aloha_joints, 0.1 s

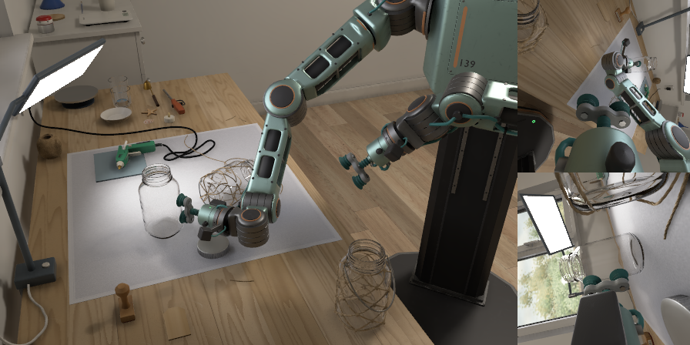R joints 52 37 80 49 -43 104 2, 562 -586 81, -1 -100 -4, -2 4 -100, 40. L joints 77 2 97 94 51 22 156, 472 -213 227, 21 -68 -70, -28 -73 63, 40. Torso joints 715. Camera 1341 39 777, -75 -40 -52, -46 89 -2
[1.343, 0.032, 1.692, 1.646, 0.888, 0.393, 2.722, 1.00, 0.903, 0.645, 1.401, 0.858, -0.743, 1.819, 0.027, 1.00, 0.715]

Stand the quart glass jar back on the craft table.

[1.342, 0.033, 1.692, 1.648, 0.888, 0.393, 2.723, 1.00, 0.975, 0.757, 1.361, 1.159, -0.757, 1.893, -0.100, 1.00, 0.715]
